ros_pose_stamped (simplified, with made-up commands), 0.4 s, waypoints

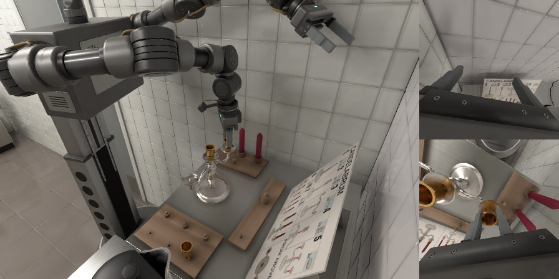R 557 0 1035, 0 0 -100, -42 91 0, 31. L 845 4 1371, 75 -40 -53, -46 -89 2, 110. Camera 742 -690 1507, -29 79 -54, 95 31 -5
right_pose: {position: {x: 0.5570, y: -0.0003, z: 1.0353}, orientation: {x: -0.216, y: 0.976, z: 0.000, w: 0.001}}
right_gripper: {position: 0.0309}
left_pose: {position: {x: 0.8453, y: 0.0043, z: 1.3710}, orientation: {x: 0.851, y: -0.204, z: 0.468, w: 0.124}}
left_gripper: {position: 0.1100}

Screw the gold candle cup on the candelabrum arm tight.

right_pose: {position: {x: 0.5566, y: -0.0009, z: 1.0350}, orientation: {x: -0.004, y: 1.000, z: 0.000, w: 0.001}}
right_gripper: {position: 0.0015}
left_pose: {position: {x: 0.8452, y: 0.0037, z: 1.3711}, orientation: {x: 0.851, y: -0.204, z: 0.469, w: 0.124}}
